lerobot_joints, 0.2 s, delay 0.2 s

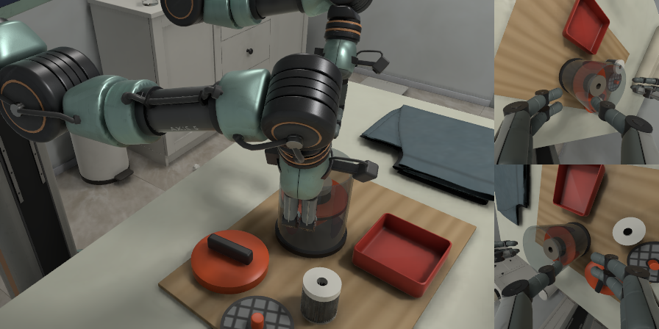R joints 51 7 54 35 -105 92, 647 -185 970, -2 50 -87, 3 -87 -50, 41, tips 0 -30 146, 12 29 147, -12 29 147. L joints 50 -12 55 22 -99 105, 644 6 974, 1 -50 -87, 3 -87 50, 42, tips 0 30 145, 12 -29 147, -12 -29 147. Torso joints 756. Base. Camera 720 -687 1372, -25 78 -57, 95 30 0
{"right_j1.pos": 50.6, "right_j2.pos": 6.8, "right_j3.pos": 53.6, "right_j4.pos": 35.3, "right_j5.pos": -105.3, "right_j6.pos": 91.9, "right_grip.pos": 33, "right_thumb_x.pos": 0.0, "right_thumb_y.pos": -29.6, "right_thumb_z.pos": 145.8, "right_index_x.pos": 11.5, "right_index_y.pos": 29.1, "right_index_z.pos": 146.7, "right_middle_x.pos": -11.5, "right_middle_y.pos": 28.5, "right_middle_z.pos": 146.5, "left_j1.pos": 49.5, "left_j2.pos": -12.4, "left_j3.pos": 55.0, "left_j4.pos": 21.7, "left_j5.pos": -98.6, "left_j6.pos": 105.3, "left_grip.pos": 33, "left_thumb_x.pos": 0.0, "left_thumb_y.pos": 29.9, "left_thumb_z.pos": 145.4, "left_index_x.pos": 11.5, "left_index_y.pos": -28.8, "left_index_z.pos": 146.6, "left_middle_x.pos": -11.5, "left_middle_y.pos": -28.7, "left_middle_z.pos": 146.6, "t1.pos": 756.5, "forward.pos": 0.0, "left.pos": 0.0, "turn_left.pos": 0.0}

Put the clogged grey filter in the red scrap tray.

{"right_j1.pos": 49.4, "right_j2.pos": 3.5, "right_j3.pos": 55.5, "right_j4.pos": 33.7, "right_j5.pos": -104.5, "right_j6.pos": 94.6, "right_grip.pos": 33, "right_thumb_x.pos": 0.0, "right_thumb_y.pos": -29.7, "right_thumb_z.pos": 145.7, "right_index_x.pos": 11.5, "right_index_y.pos": 29.3, "right_index_z.pos": 146.6, "right_middle_x.pos": -11.5, "right_middle_y.pos": 28.6, "right_middle_z.pos": 146.4, "left_j1.pos": 50.1, "left_j2.pos": -14.7, "left_j3.pos": 52.6, "left_j4.pos": 20.0, "left_j5.pos": -96.2, "left_j6.pos": 106.0, "left_grip.pos": 33, "left_thumb_x.pos": 0.0, "left_thumb_y.pos": 30.4, "left_thumb_z.pos": 145.8, "left_index_x.pos": 11.5, "left_index_y.pos": -28.9, "left_index_z.pos": 147.0, "left_middle_x.pos": -11.5, "left_middle_y.pos": -28.8, "left_middle_z.pos": 146.8, "t1.pos": 756.5, "forward.pos": 0.2, "left.pos": 0.0, "turn_left.pos": 0.0}
